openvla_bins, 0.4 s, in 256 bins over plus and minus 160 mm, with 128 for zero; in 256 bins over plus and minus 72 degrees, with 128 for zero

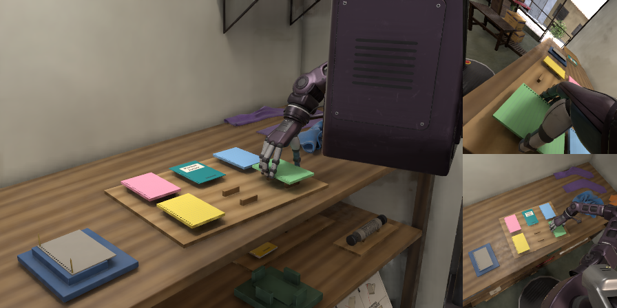R 125 36 1163, 2 95 31, -76 21 -61, 78, tips 13 -6 104, 18 86 105, 3 85 105, -11 85 102, -23 80 90. Base. Camera 484, 0 -94 -35

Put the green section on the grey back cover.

96 113 92 128 128 128 200 127 128 128 128 129 128 129 129 128 129 129 128 128 128 128 128 128 128
